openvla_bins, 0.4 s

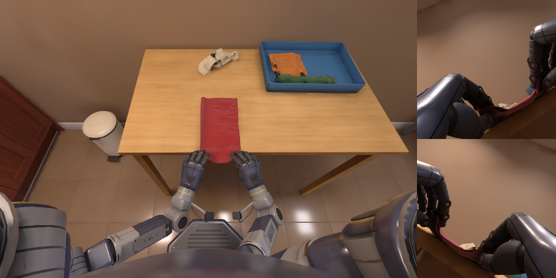R 96 67 701, -37 -53 76, -16 -77 -61, 0, tips 15 39 126, 21 51 126, 5 49 127, -12 47 122, -28 49 109. L -11 68 702, 32 -54 77, -14 78 61, 0, tips 16 -45 122, 23 -57 125, 4 -57 125, -13 -52 122, -28 -54 109. Base. Head 0 60. Camera 1521, 0 -50 -87

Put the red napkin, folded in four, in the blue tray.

129 110 107 114 128 116 0 128 128 128 128 128 128 128 128 128 128 128 128 128 128 128 126 110 107 114 130 143 0 128 128 128 128 128 128 128 128 128 128 128 128 128 128 128 128 128 128 128 128
